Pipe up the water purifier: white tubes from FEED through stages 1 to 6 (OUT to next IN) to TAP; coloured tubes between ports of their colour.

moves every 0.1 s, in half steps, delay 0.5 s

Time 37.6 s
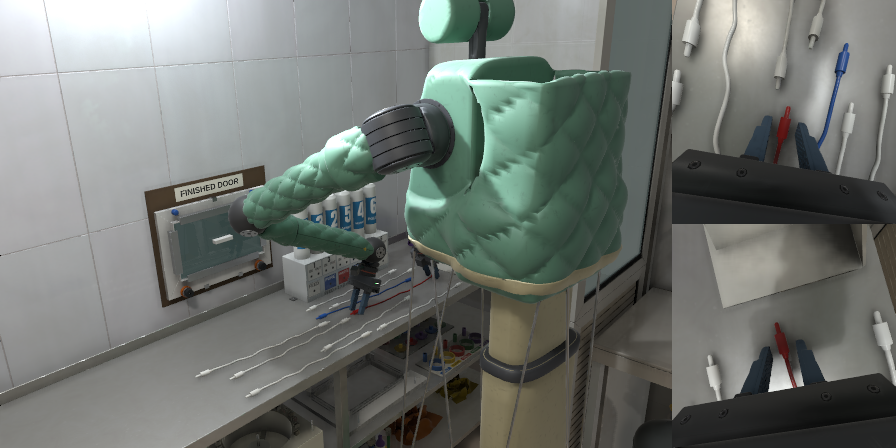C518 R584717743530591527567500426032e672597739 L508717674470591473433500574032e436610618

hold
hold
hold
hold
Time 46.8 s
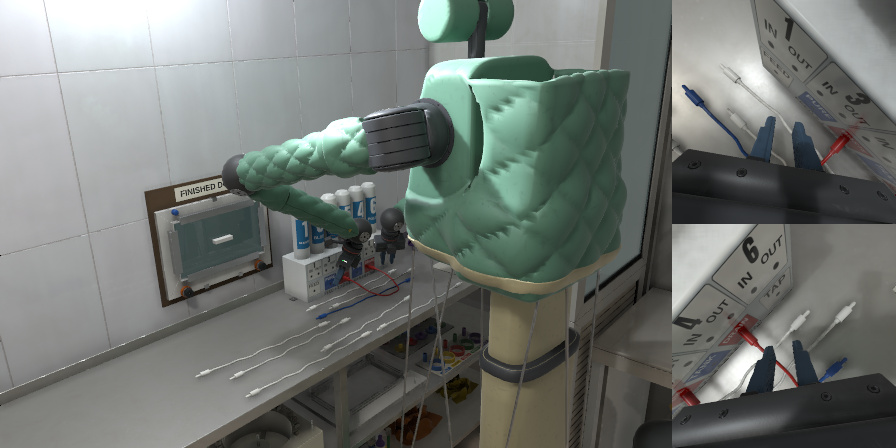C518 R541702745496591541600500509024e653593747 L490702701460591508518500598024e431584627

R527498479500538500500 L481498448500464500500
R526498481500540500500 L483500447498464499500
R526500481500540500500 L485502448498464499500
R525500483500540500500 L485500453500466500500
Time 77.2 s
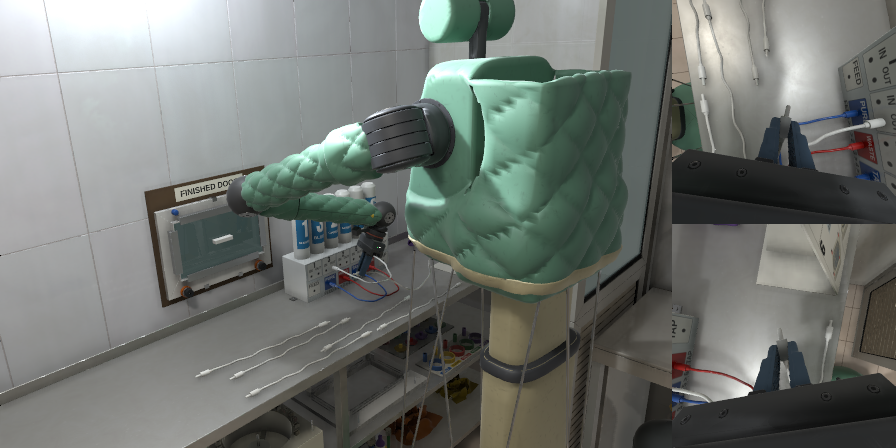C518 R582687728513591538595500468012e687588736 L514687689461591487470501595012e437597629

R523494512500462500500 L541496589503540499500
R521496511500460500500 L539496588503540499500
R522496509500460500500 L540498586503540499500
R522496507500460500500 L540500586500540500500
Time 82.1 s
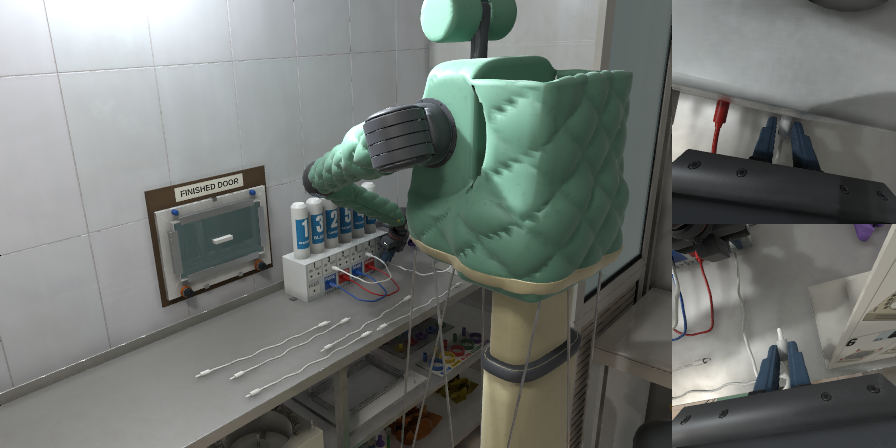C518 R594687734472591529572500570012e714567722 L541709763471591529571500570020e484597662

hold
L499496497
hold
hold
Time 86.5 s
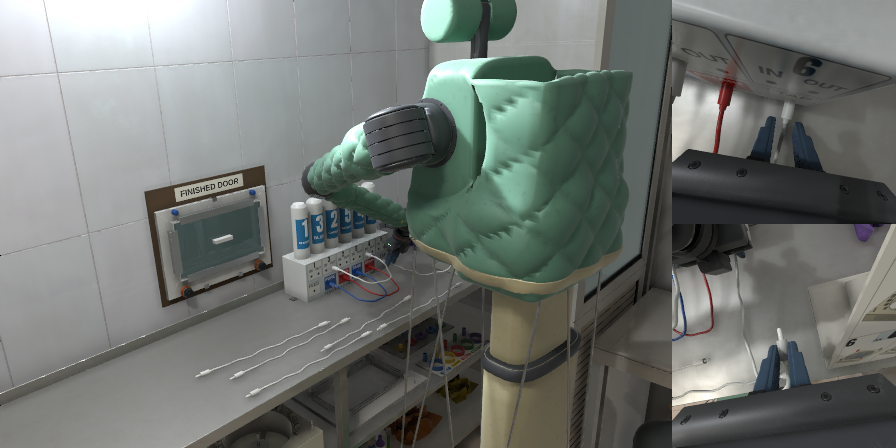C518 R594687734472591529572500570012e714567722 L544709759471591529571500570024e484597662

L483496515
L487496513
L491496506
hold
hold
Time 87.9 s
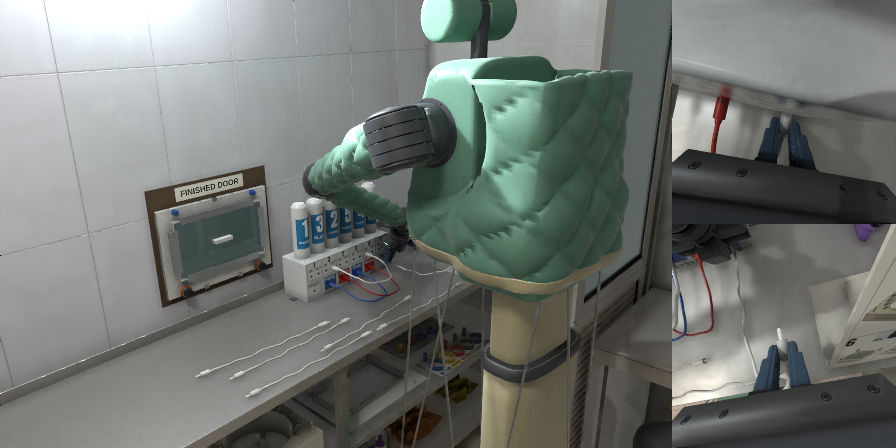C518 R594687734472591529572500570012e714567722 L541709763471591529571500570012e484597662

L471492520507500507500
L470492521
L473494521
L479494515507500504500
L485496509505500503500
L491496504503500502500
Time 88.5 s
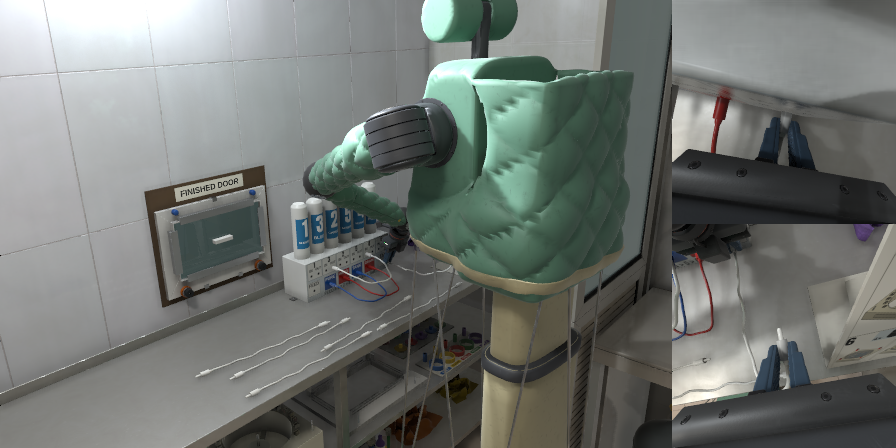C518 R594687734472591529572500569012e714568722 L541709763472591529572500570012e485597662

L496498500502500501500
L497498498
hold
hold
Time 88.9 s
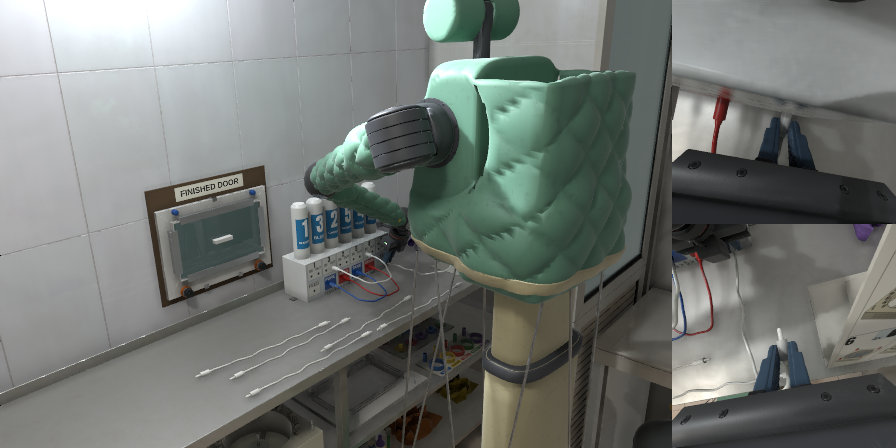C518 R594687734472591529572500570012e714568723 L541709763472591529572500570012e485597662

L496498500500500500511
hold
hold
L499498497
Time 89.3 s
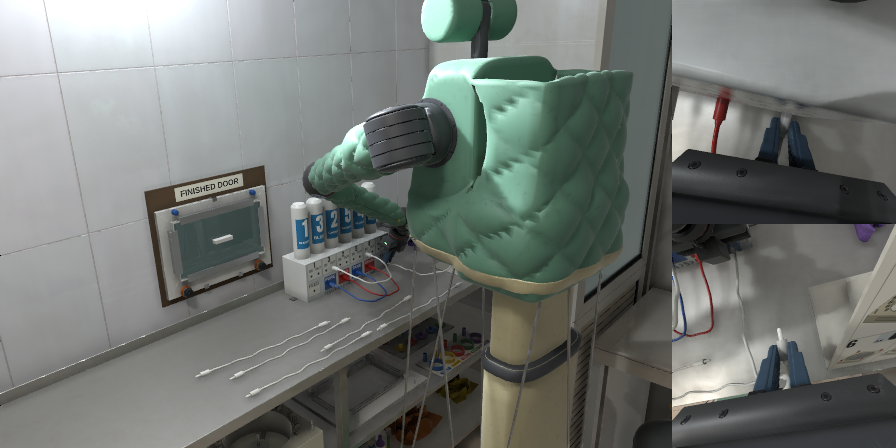C518 R593687734472592529572500570012e714568723 L541709763472591529572500570012e484597662

L501490494
L504480493
R494496499e488498511 L501462487
R482498506 L497444475
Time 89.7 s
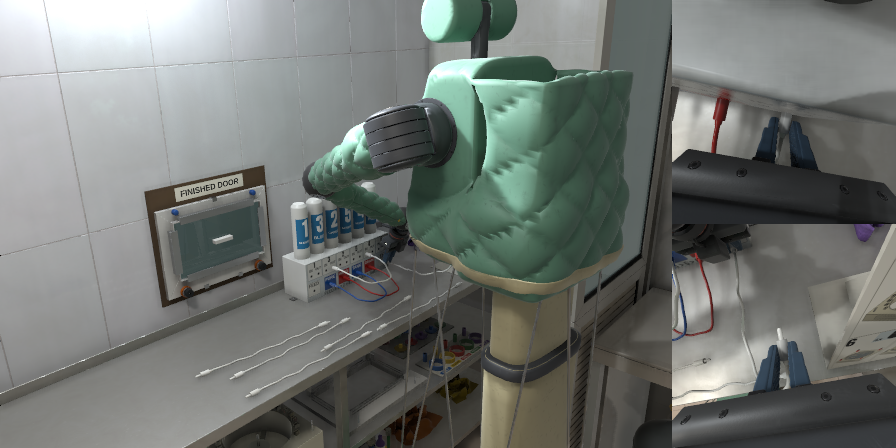C518 R594687734472591529572500570012e714567722 L540709764472591529572500570023e484597662

R458498521 L484436454
R433500536 L468448435
R412498546 L455454420
R404498551 L451460415
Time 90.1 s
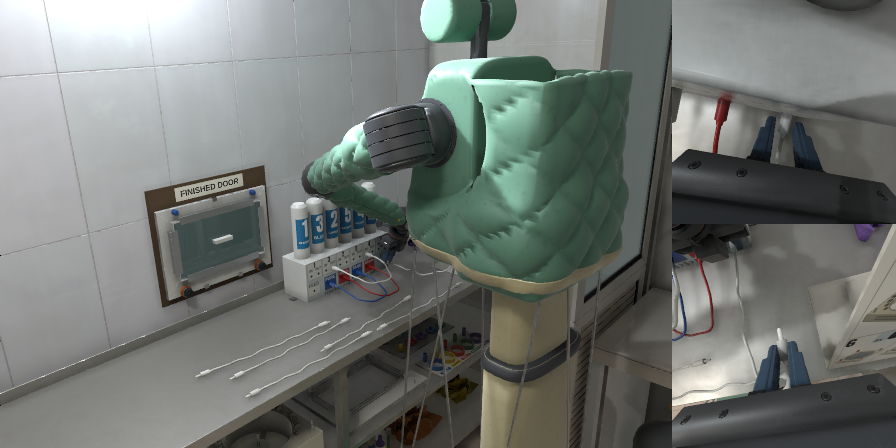C518 R594687734472591529572500570012e714567723 L541707763472591529572500570023e483595662

R408500549 L454460419
R407498551 L456460419
R411498548e417522542 L464464433
R413498549e414520540 L475472454
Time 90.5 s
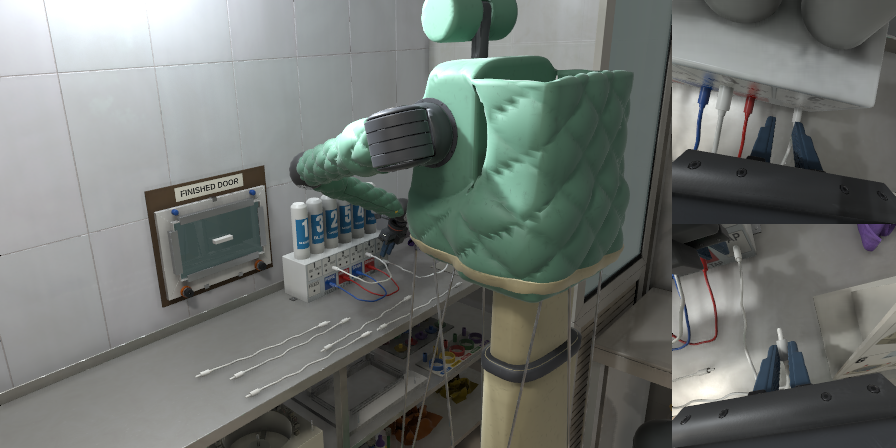C518 R583687740472591529572500570012e704572730 L537696753472591529572500570023e468586658

R417504547e414522536 L485478472
R433520536e425528526 L491486485
R449528525e439528519 L494490491
R475528510e460522511
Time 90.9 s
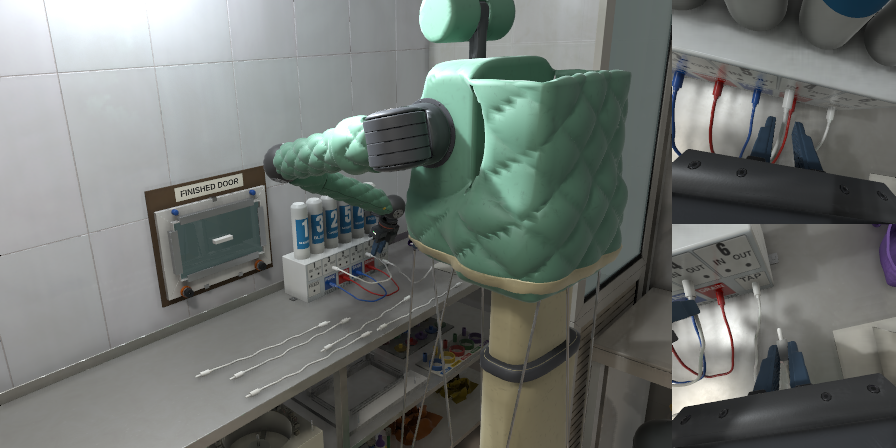C518 R564688751472592529572500570012e689578738 L527688737472591530572500569023e453579650

R492518502
hold
hold
hold
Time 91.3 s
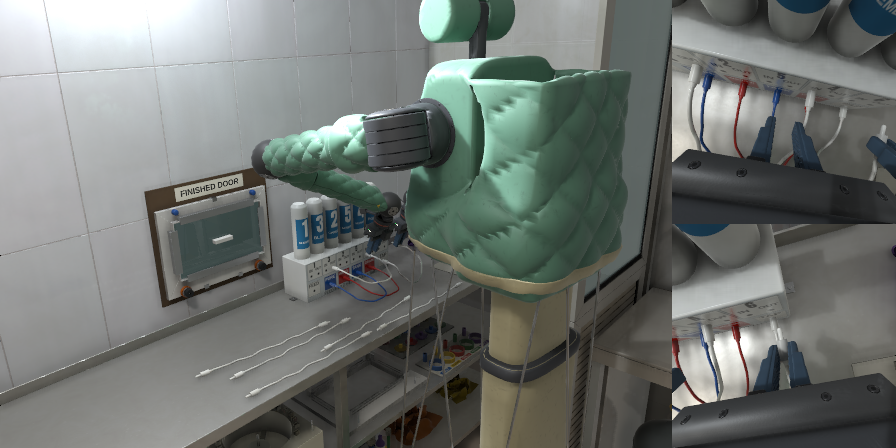C518 R548691760472592529572500570012e674582743 L524685732472591529572500570023e449577648

hold
R498498496
hold
L501498498
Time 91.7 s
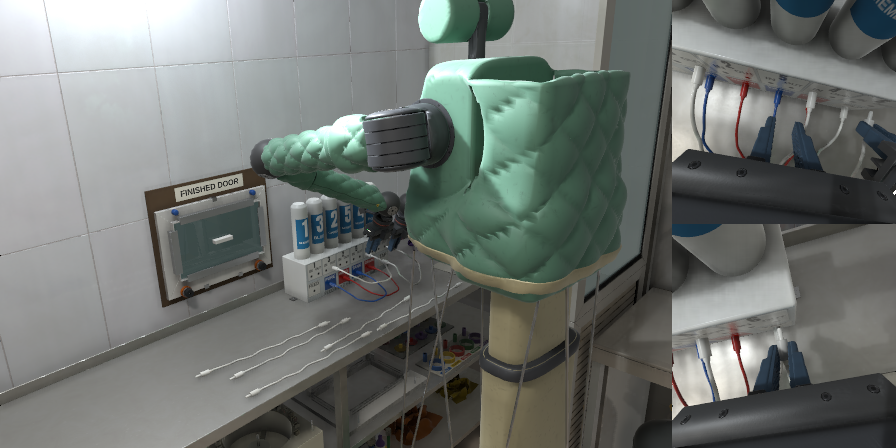C518 R546695761472591529572500570012e673583744 L524685732472591529572500570023e449576648

L501498498
hold
hold
R493498503
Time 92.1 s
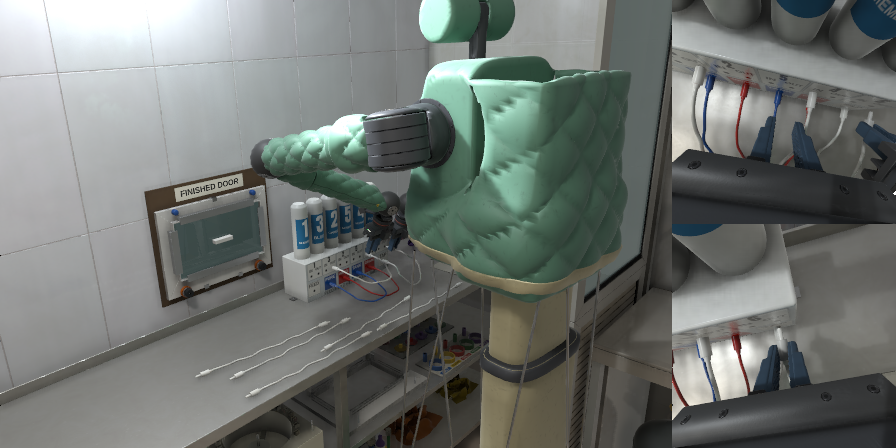C518 R546695761472591529572500570012e672583744 L524685732472591529572500570023e449577648

R487498509502498501500
R483496515
R482494517
R481492519502500501500
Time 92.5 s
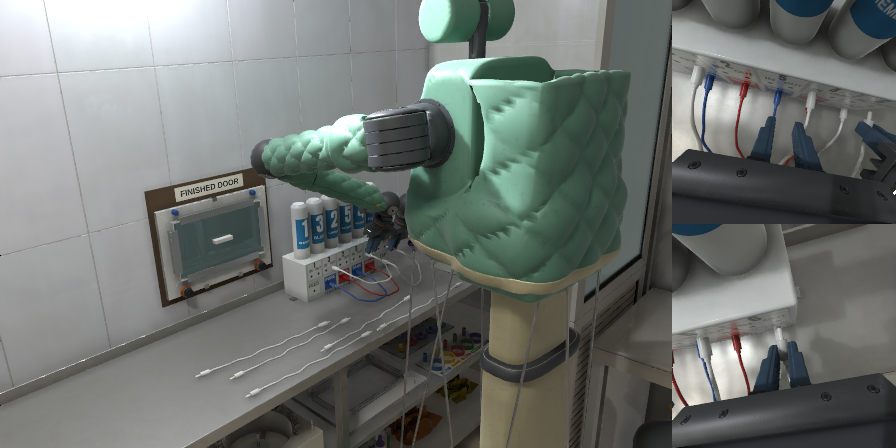C518 R546695761472591529572500570012e672583744 L524685732472591529572500570023e449577648

R478490524504500505500
R477488526507502507500
R474488531509502508500
hold
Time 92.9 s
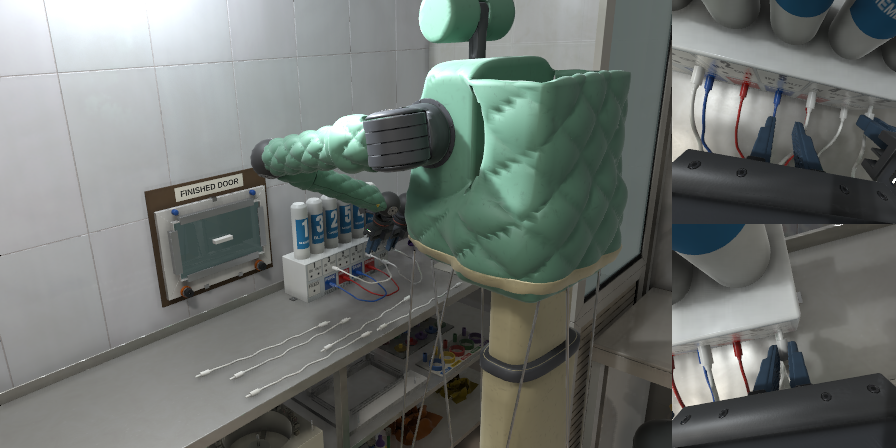C518 R543695764472591529571500570012e670584745 L524685732472591529572500570023e449577648

hold
R487490518
R492490509507502504500
R496492502505502503500
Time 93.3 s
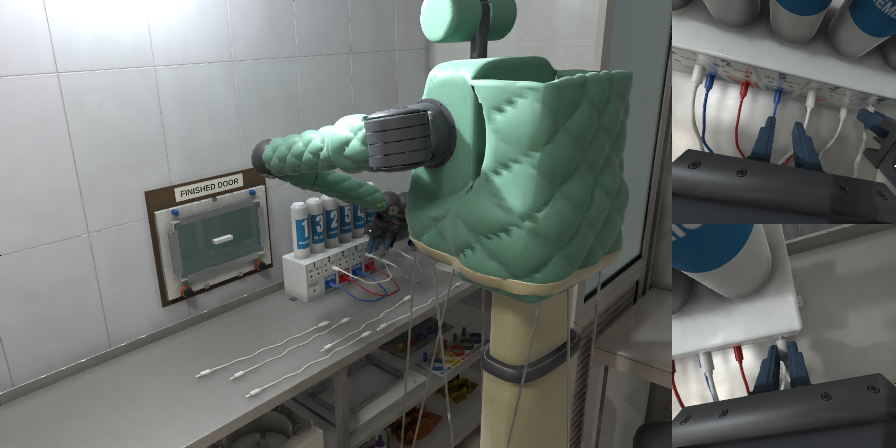C518 R542695765471591529571500570013e668584745 L524684732471591529572500570023e450577648

R500492496503500502500
R500492496
hold
R500492496
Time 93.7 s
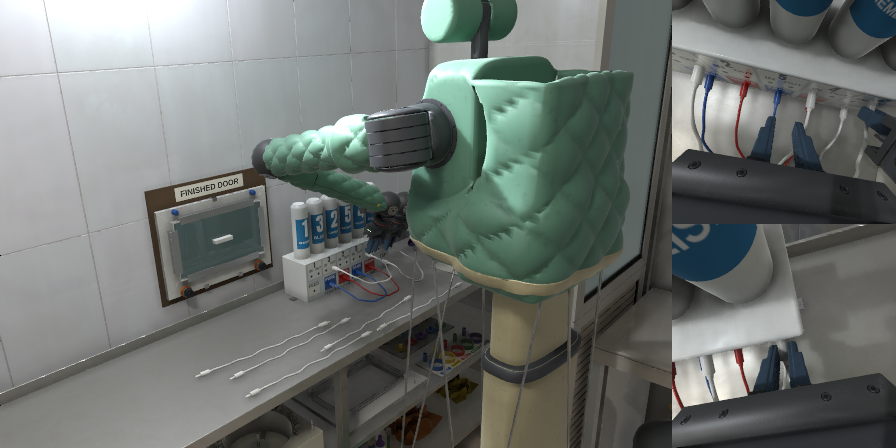C518 R542695766472591529571500570012e668584745 L524685732472591529572500570023e449577648

hold
R499492497
R493492503
R489492510504500505500
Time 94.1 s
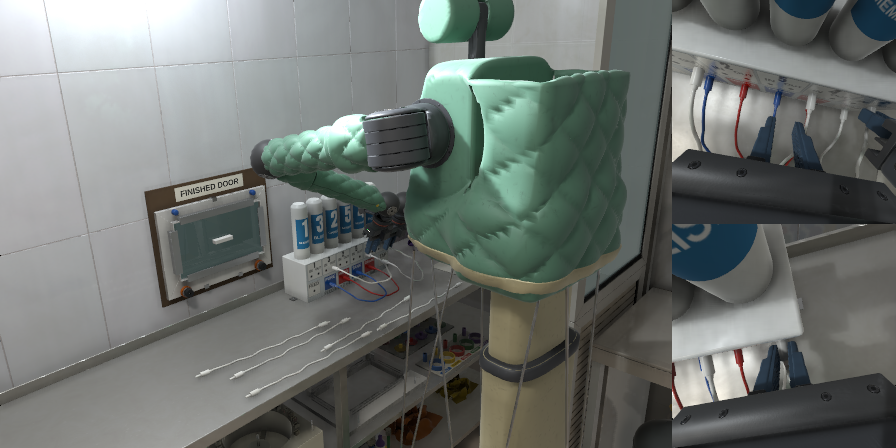C518 R542695766472591529571500570012e669584745 L523685732472591529572500570023e449577648

R482492517506500506500
R478492524
R477492526
R480492525
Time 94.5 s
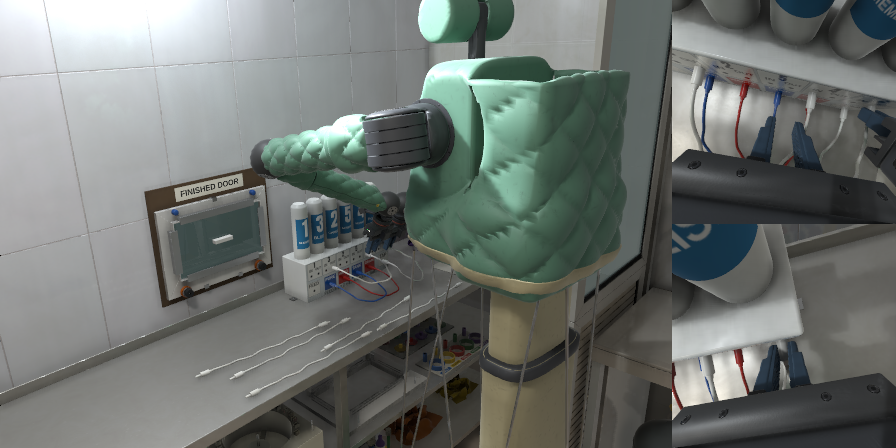C518 R542695766472591529571500570012e669584745 L524685732472591529572500570023e449577648

R484494518
R491494511507502504500
R495496504505502503500
R499496497503500502500
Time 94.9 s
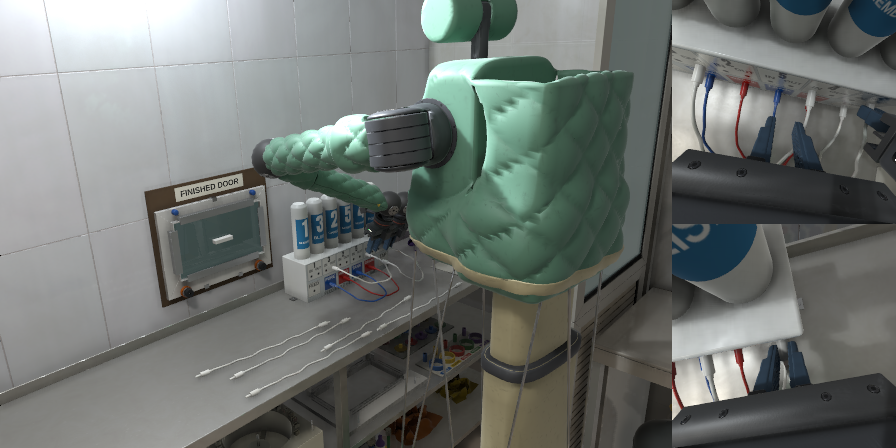C518 R542695766472592528571500570012e668585745 L525684732471591529572500570023e450577648

R499498497
hold
hold
hold
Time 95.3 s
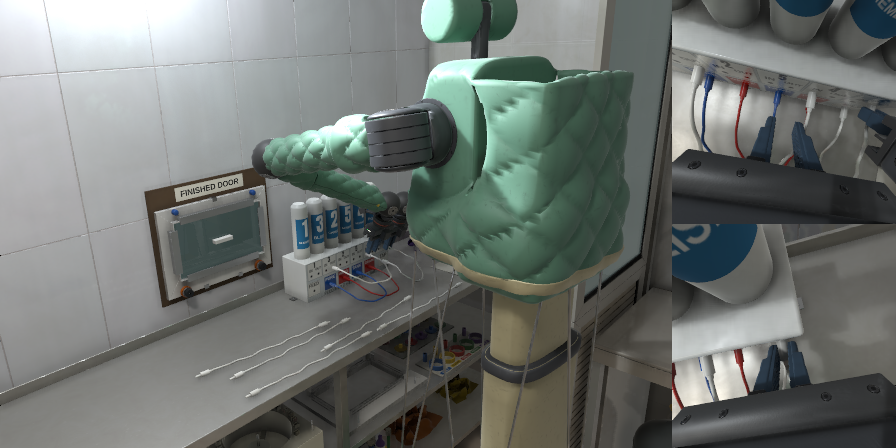C518 R542695766472592529571500570012e668585745 L524685732472591529572500570023e449577648

R498498496502500501511
hold
hold
hold
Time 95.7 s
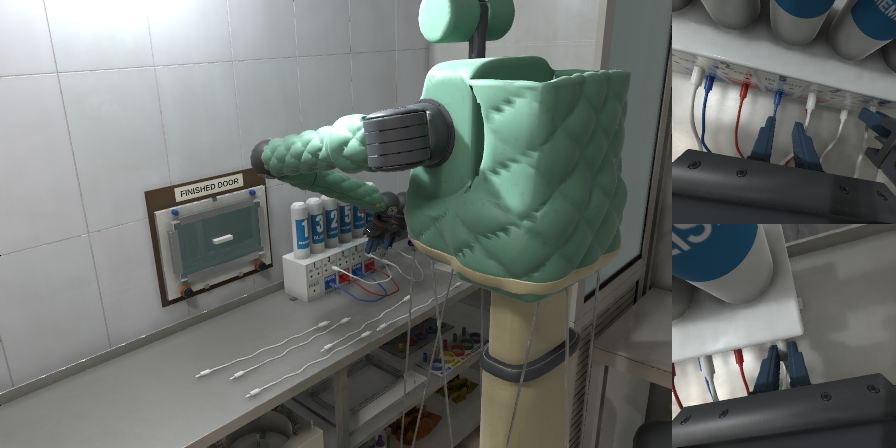C518 R542695766472592529571500570012e669585745 L524685732472591529572500570023e449577648

R502492497
R503484495
R504472493 L499496494500498500500
R515460488500506500500e508480503 L499500487500492500500
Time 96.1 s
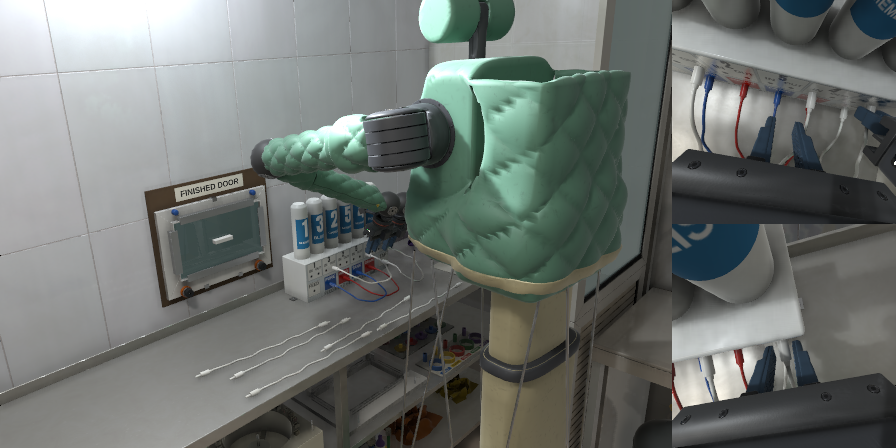C518 R541695766472591529571500570023e669585745 L524685732472591529572500570023e449577648

R527456486500516500500 L496504476500484500500
R539476487500526500500 L496508462500476500500
R543498487500532500500 L493512451500468500500
R548512483500536500500 L494514442500462500500
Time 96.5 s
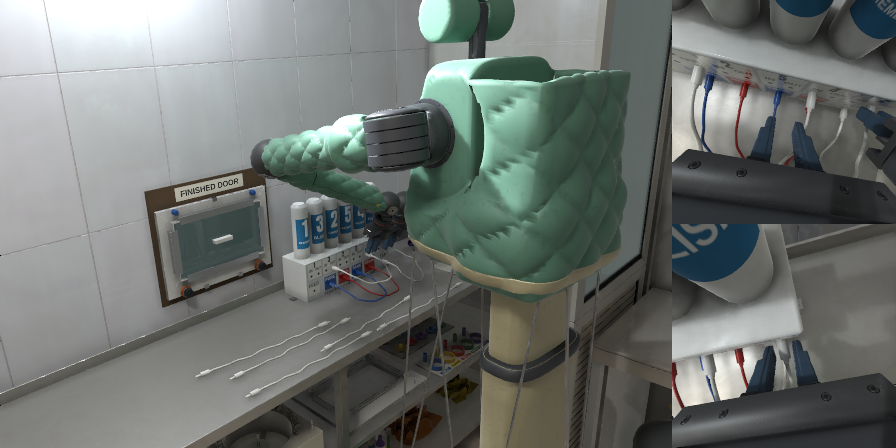C518 R542693765472591530571500570023e670584745 L524685732471591529571500570023e449577648

R550514477500538500500 L496514439500462500500
R551514471500538500500 L500514432500464500500e496546481
R556512464500538500500 L503514424500464500500e495546478
R556512455500538500500 L506514419500462500500
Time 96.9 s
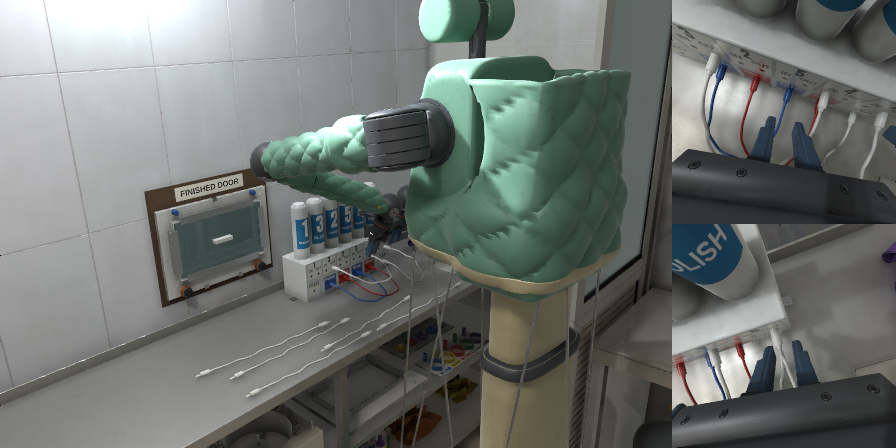C518 R549688763477591534582500557023e675581743 L523687725467591524559500581023e448580646

R558512452501538498500 L509514414500462500500
R560516445501538498500 L511516410500462500500
R557514446500538500500 L507514413500462500500
R555512450500536500500 L509514414500462500500
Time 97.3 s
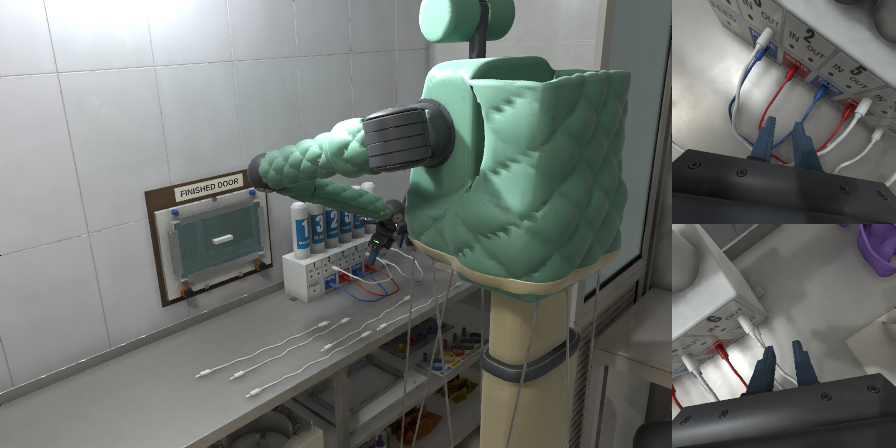C518 R560691758486591538594501533023e680584740 L522690712462592514535500594023e446588642

R553512448500536500500 L509514414500464500500
R554514447500538500500 L509514414499464502500
R553514446500538500500e507512493 L510514416499464502500
R554514447498538499500e506508494 L510514416500462500500
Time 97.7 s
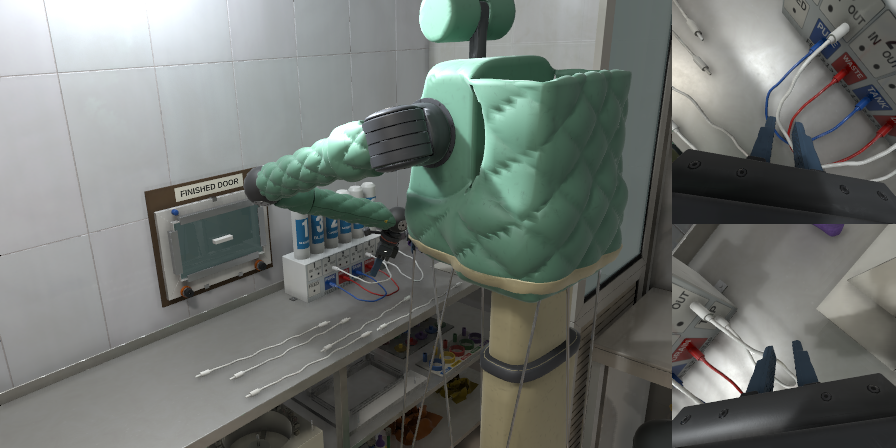C518 R572695748497591541600500506023e685587737 L524694694460592503508500600023e444596636

R552512447498538499500 L508516415500462500500
R551512449501538498500 L506516419500462500500
R546512453501536498500 L506514426500462500500
R542512455500538500500 L506514430498462499500
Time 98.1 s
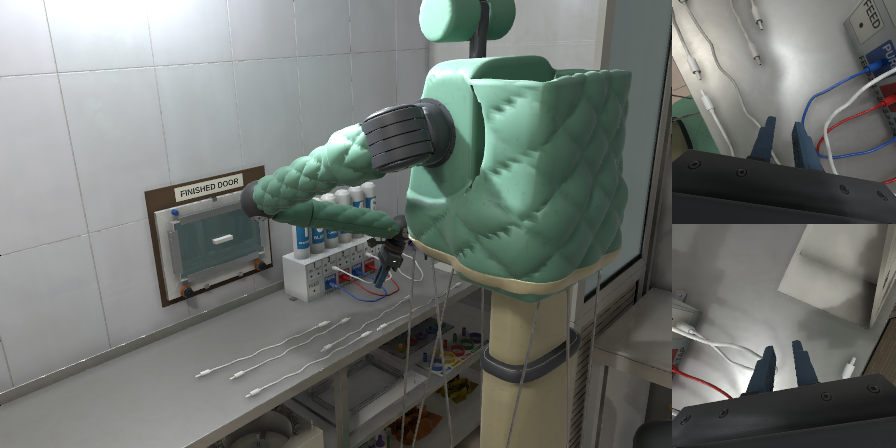C518 R584698737508591540598501479023e689589734 L526697677460591493482500598023e442606628

R539512461500538500500 L501514434498462499500
R533512466500534500500 L499514445500466500500
R527510472500530500500 L499512452500470500500
R518506478500522500500 L500508467500480500500
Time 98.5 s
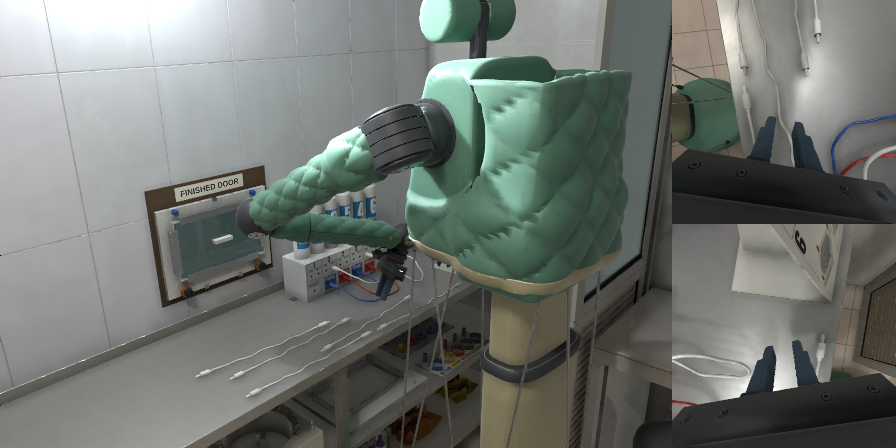C518 R594701727519591536589500454023e692591732 L528701661464591483456500590023e439615618

R511504486500514500500 L499504478500488500500
R507500493 L499500490500494500500
hold
hold
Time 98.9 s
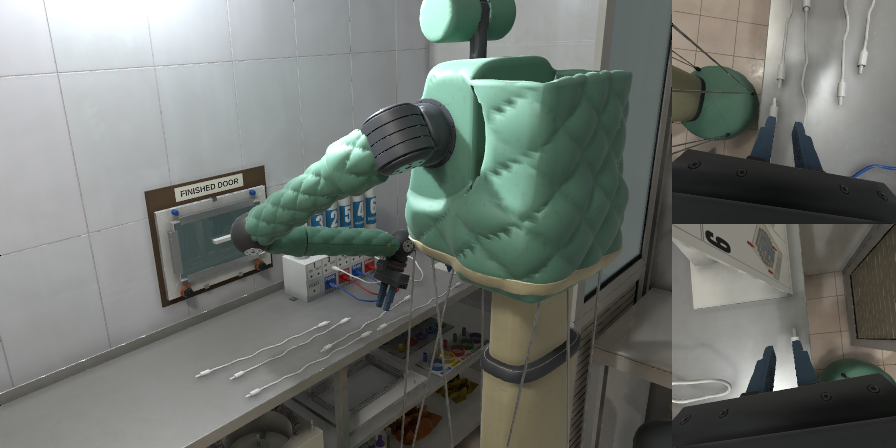C518 R601704720527591530574501433023e694594730 L528704649469591474435500576023e437622608

hold
R499508497 L500508496
R499522497 L502522497500498500500
R498542499 L502542497
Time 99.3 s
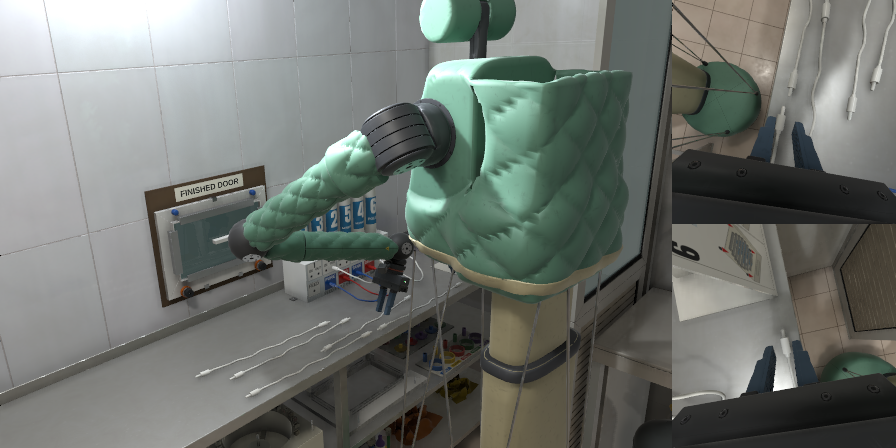C518 R603705719529591529570501428023e694594729 L528705647471591472431500572023e436624605

R497554501 L504556498
R498548499500498500500 L502550497502500501500
R501530498 L502532497
R499514497 L500514496
R499502497
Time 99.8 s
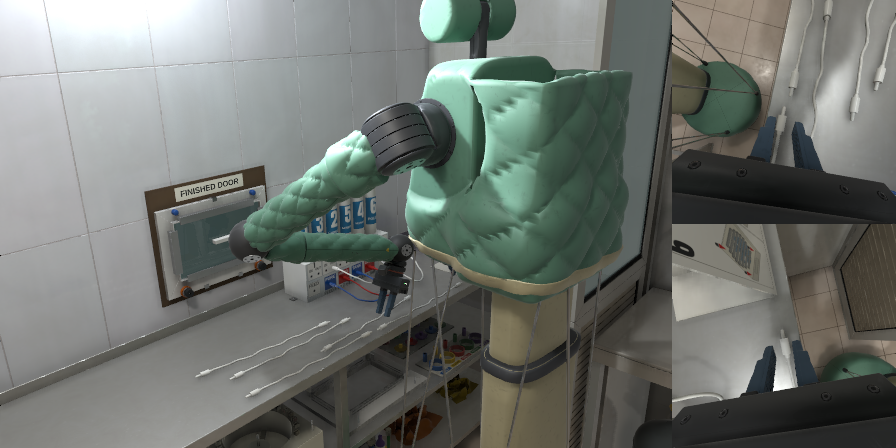C518 R603708719529591529570500428023e693596729 L528708646471591471430501571023e438626604

R499500497500500500500 L499500497
hold
R499500497500500500477 L499500497500500500477
hold
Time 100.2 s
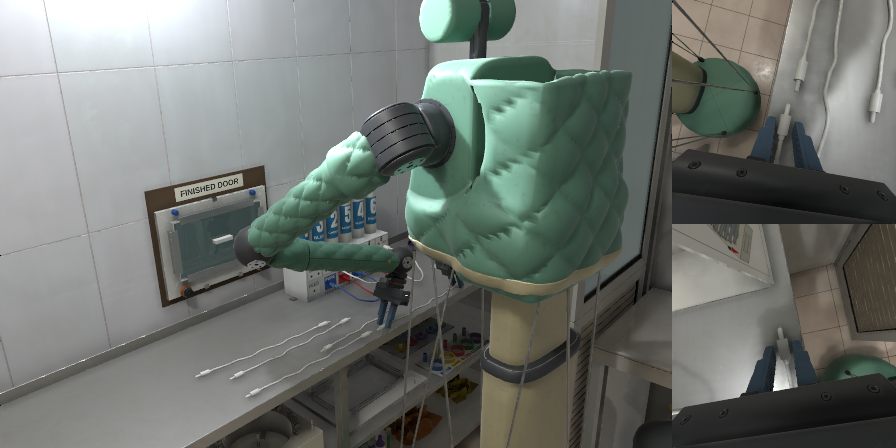C518 R603717719529591529570500429023e690600729 L529717646471591471430500571023e440629604

hold
hold
R499498497 L499498497
R499488497 L500486500
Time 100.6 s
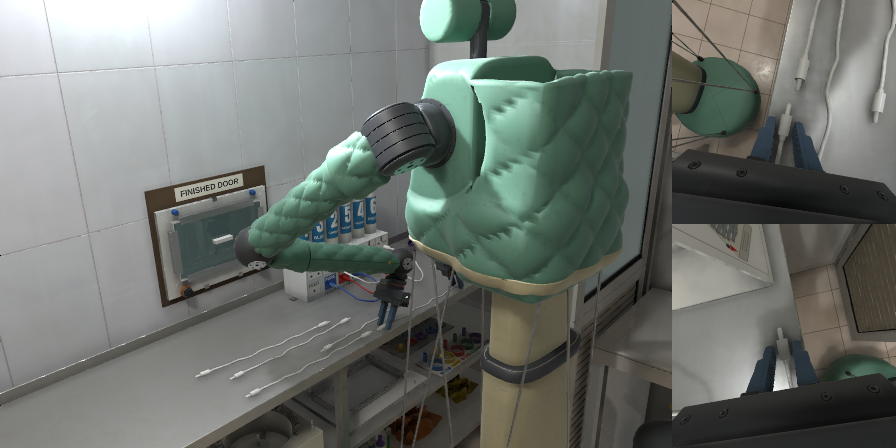C518 R603717719529591529570500429023e690600729 L529717646471591472430500571023e440629604

R495470497 L501470503
R487440499502492501500e503472511 L501442510502508501500
R478418501502482501500 L499420521502518501500
R468408506503472502500 L497408536503528502500
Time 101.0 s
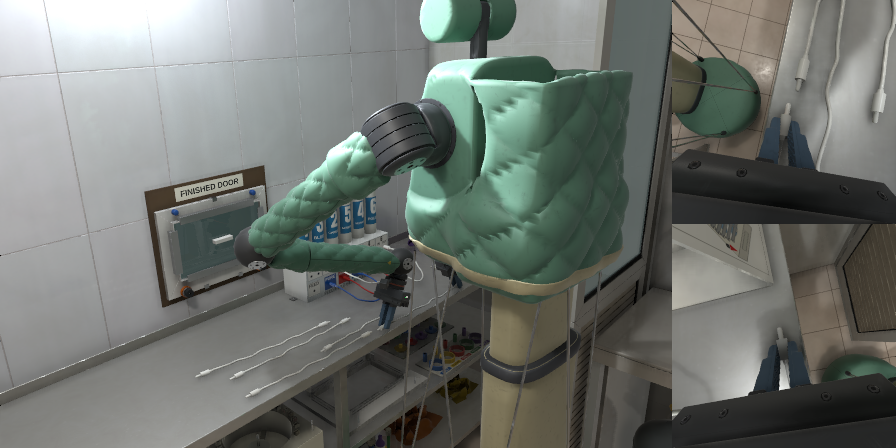C518 R603717719529591529570500429012e690600729 L529717646471591471430500571012e440629604

R459410510502466504500 L493410545503536502500
R450418516502462504500 L491420556503540502500e494404581
R447430521502460504500 L488430561505540503500e496392585
R444452526502460504500 L484452568505538503500
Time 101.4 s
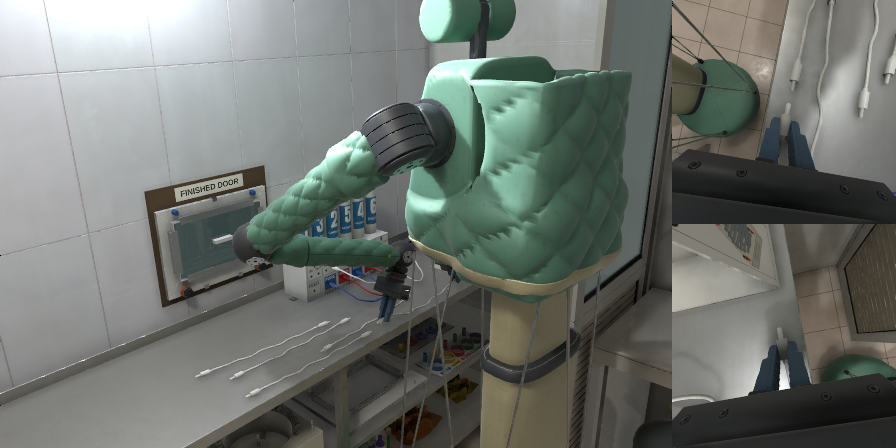C518 R600707720526591531575501434012e692595730 L529707649469592474434499576012e438624607

R438466532503460507500 L479468572505540503500
R434482534503460507500 L477484575504540500500
R431492535501460506500 L476490580507540500500
R430496536501460506500 L475496581507540500500
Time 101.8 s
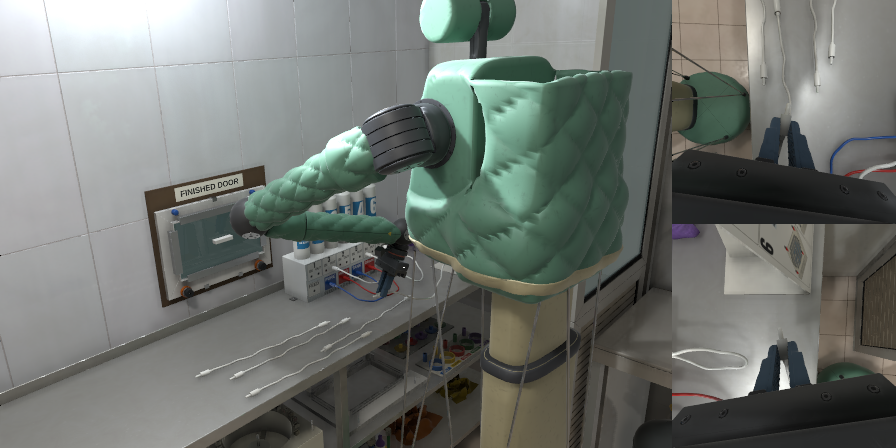C518 R591691723515591538589504455012e693589732 L527691660462591486457496590012e436606622

R432498538500460507500e473492516 L477498582506540501500
R433496536500460507500 L479498583506540501500e501480510
R433496536499460506500 L481498580506540499500e499482506
R435496532500460504500 L481498575507540497500e497476508
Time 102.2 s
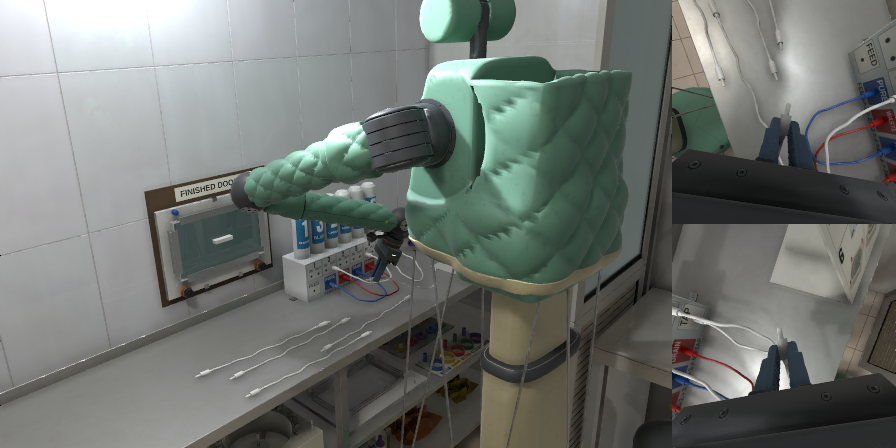C518 R577687730500591541598508483012e690587735 L523687676459591501484492598012e436594629

R436496531499460506500 L482494578508540498500e500470512
R436496531499460506500 L484496575506540499500
R438494527499460506500 L485494573506540499500
R441492522499460506500 L492494570507540497500
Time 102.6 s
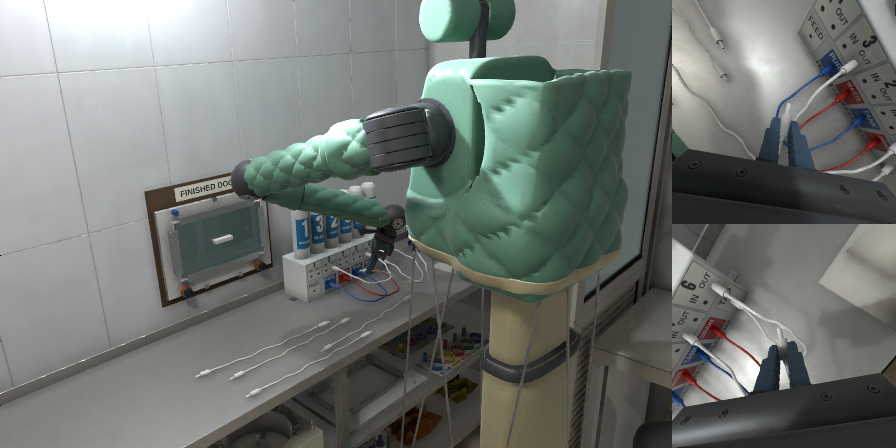C518 R563687739485591539599512511012e685586738 L518687694461591516513489599012e436587632

R447492517499460506500 L495492565507540497500
R450490511497462505500 L498490560505540496500
R452494505498462503500 L501492555505540496500
R454516502498470503500 L503516549504530498500
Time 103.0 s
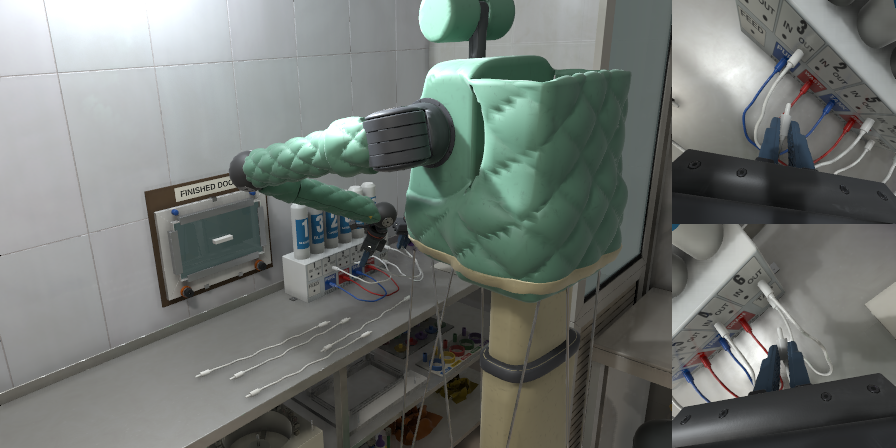C518 R550687746471590531591516539012e680584740 L514687710468590529540485590012e436581634

R462540497499480502500 L506540539504520498500
R474546496499492502500 L505546526501510498500
R484534495 L502534515
R493516496 L502516504
